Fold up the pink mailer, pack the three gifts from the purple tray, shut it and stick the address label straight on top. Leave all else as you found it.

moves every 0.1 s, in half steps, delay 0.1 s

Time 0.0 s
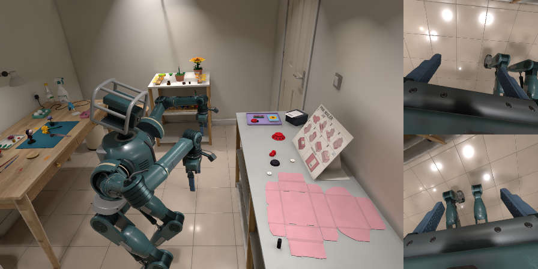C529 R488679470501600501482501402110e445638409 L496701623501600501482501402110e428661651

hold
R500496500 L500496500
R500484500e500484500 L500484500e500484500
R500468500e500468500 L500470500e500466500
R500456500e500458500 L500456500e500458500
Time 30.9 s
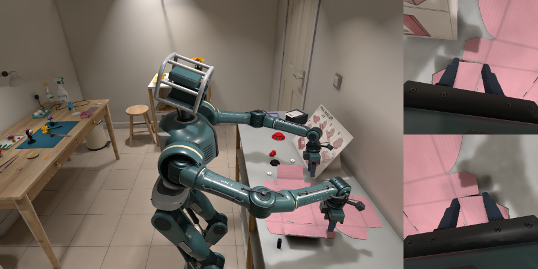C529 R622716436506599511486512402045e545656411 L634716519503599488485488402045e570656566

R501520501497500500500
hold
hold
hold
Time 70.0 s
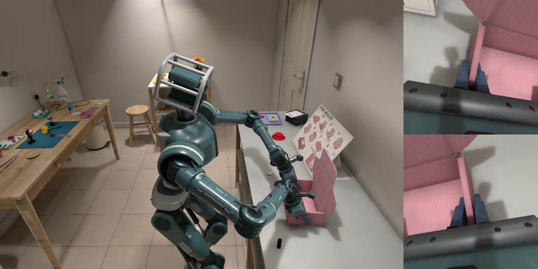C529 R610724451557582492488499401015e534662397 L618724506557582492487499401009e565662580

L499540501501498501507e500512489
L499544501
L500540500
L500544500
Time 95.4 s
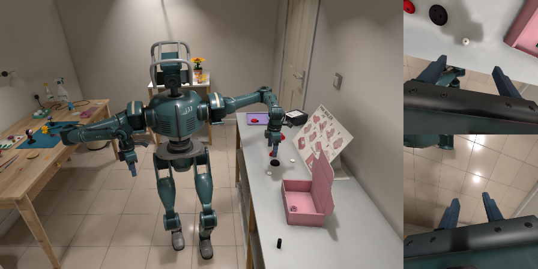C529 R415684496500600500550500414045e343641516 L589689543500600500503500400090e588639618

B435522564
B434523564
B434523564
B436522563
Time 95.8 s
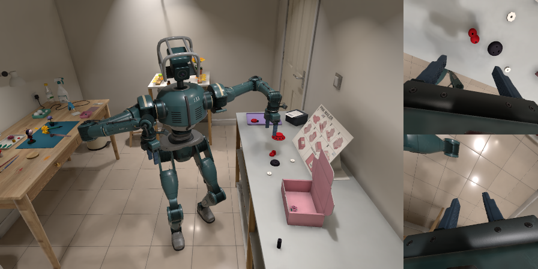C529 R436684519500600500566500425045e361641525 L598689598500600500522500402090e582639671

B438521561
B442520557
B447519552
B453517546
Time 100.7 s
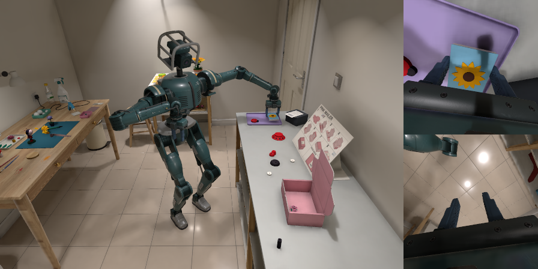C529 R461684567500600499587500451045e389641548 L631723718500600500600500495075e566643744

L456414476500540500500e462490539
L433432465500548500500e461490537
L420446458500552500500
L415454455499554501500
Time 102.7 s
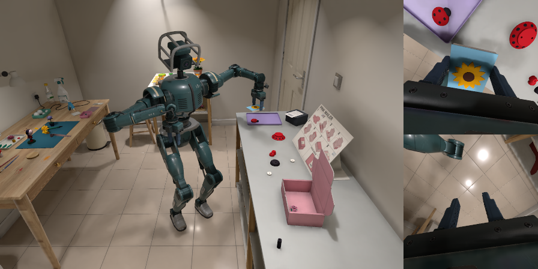C529 R455683555500600499583499444045e383641543 L594689672500600500541500409075e558639743

B552472440
B556470435
B558469432
B559468430
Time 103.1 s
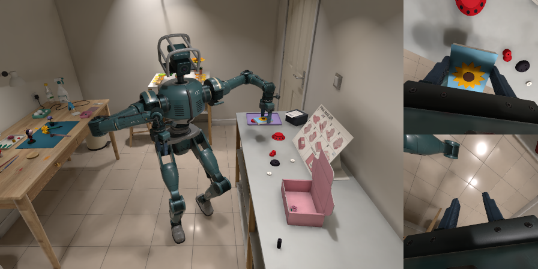C529 R440684531500600499571499429045e368641534 L597689621500600500523500403075e574639699

B559468431
B557469433
B554471437
B550473442
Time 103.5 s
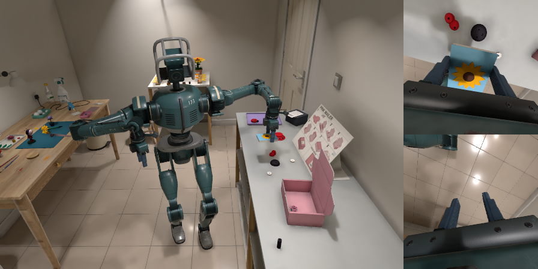C529 R418684509500600499555500416045e347641526 L590689565500600500503500400075e584639646

B544477449
B537481457
B528486466
B519490477
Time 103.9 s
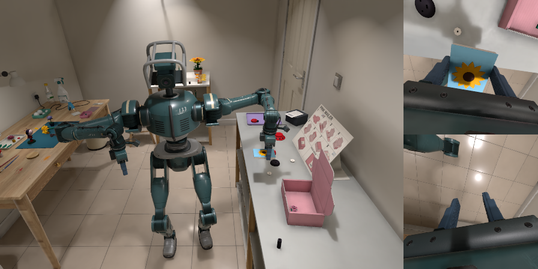C529 R399684496500600500542500409045e331641523 L578689526500600500488500401075e584639604

B510495488
hold
hold
L501500501
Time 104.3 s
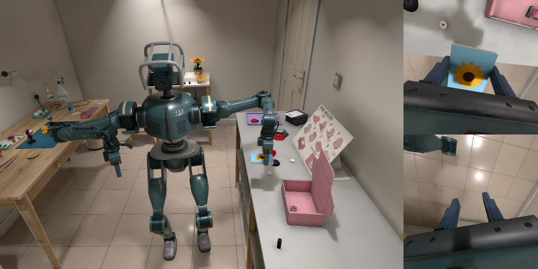C529 R395684494500600499539500408045e326641523 L575689518500600500485500401075e582639592

hold
hold
L532510476
L563520450
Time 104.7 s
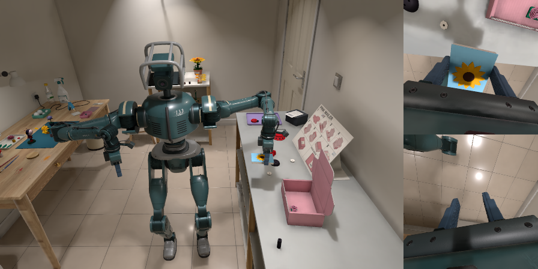C529 R395684495500600499539499408045e327641523 L576689518500600500485500401075e582639593

L577524439
L577524439
L576524440
L576524440499498499500
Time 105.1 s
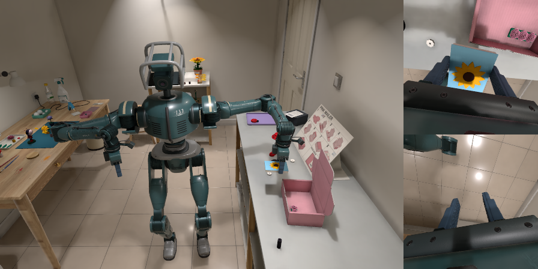C529 R395684495500600499539499408045e327641523 L592694505499600500485500401075e586640582

L577524439
L576524440
L570534443
L563548450500500497500
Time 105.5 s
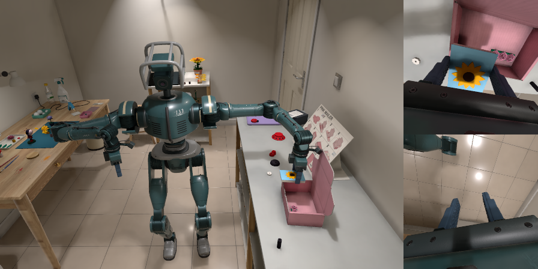C529 R395684495500600499539499408045e327641523 L608700493499600500486500401075e587643567

L541572467
L517590486
L504598499
L500594500
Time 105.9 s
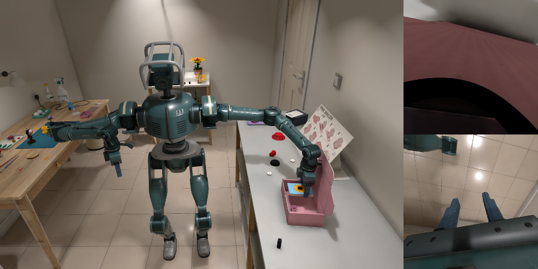C529 R395684495500600499539499408045e327641523 L615716487500600500486500401075e586647555

L500572500
L500546500
L499520501
L500506500500500500510
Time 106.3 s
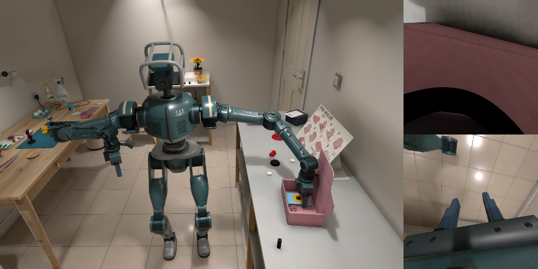C529 R395684495500600499539499408045e327641523 L615730487500600500486500401075e585651552

L500500500
hold
hold
L500492500
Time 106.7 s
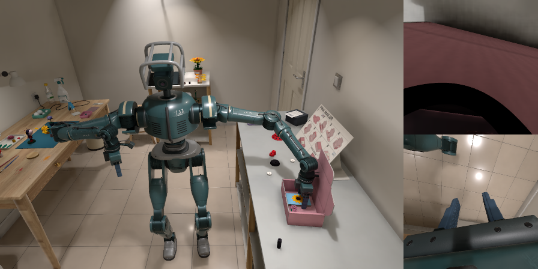C529 R395684495500600499539499408045e327641523 L615730487500600500486500401085e585651552

L500458500
L500420500
L500402500
L496402504
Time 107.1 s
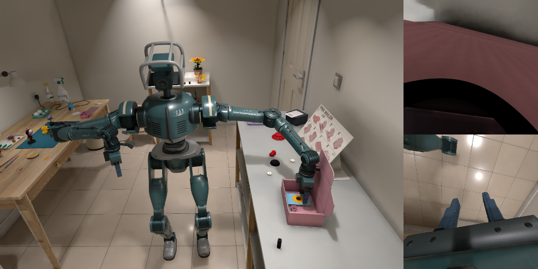C529 R395684495500600499539499408045e327641523 L615719487500600500486500401085e586649554

L476416519500506500500
L455432537500512500500
L438452551501516501500
L431466559501516501500
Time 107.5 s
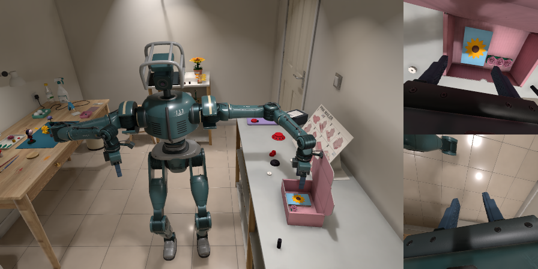C529 R395684495500600499539500408045e327641523 L608701493501600500481500402085e587644563

L426472561501518501500e496486575
L426472561500518503497e494492572
L426474561500518503500
L426474561501518501500
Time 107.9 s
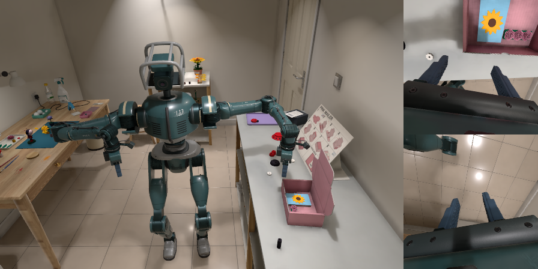C529 R395683494500600499539499408045e327641523 L593695505501600500468500405082e586640578

L424474563501518501497
L430474557500516503500
L456484536500510503497
L483496511
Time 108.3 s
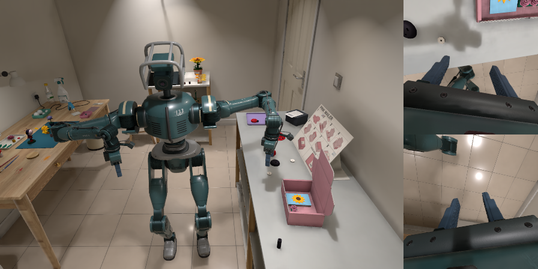C529 R395684495500600499539500408045e327641523 L578689518501600499457500410076e583638592

L497502500501502501497
hold
L500500500501500501497
B500500501
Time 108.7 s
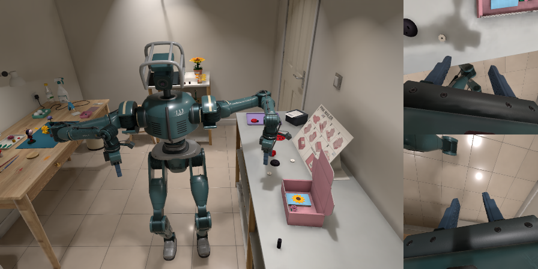C529 R395684495500600499539499408045e327641523 L577689518500600500456500410070e582638593

L500500500500500500497 B500501506
B501501514
L500500500500500500497 B502501522
B503502530
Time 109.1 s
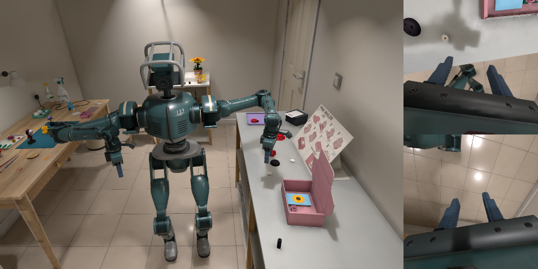C529 R398683493500600499542499409045e328641521 L579689522500600500458500409064e582638595

B504503538
B505503545
B506504552
B507504558
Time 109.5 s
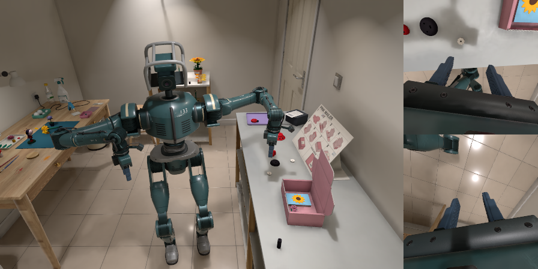C529 R410684485500600499552500415045e336641506 L586689535500600500469500405064e580638608

B507505563
B507505568
B507505573
B508505577
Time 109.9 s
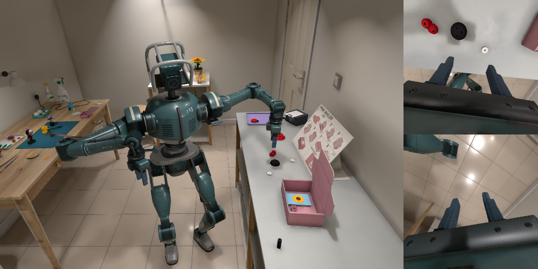C529 R431684476500600499568500427045e353641483 L594689560500600500489500401064e575638628

B509506579
B509506581
B509506583
B509506584
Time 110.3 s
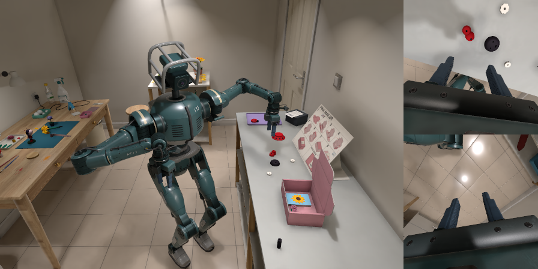C529 R458684470500600500584500445045e381641459 L596689590500600500513500401064e561638652

B509507583
B508506581
B508506579
B508506577
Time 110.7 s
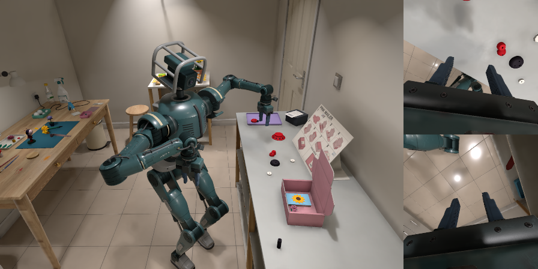C529 R487684472500600500595500467045e415641441 L591689622500600500537500407064e542638674

B508506574
B507505569
B507504564
B506504558
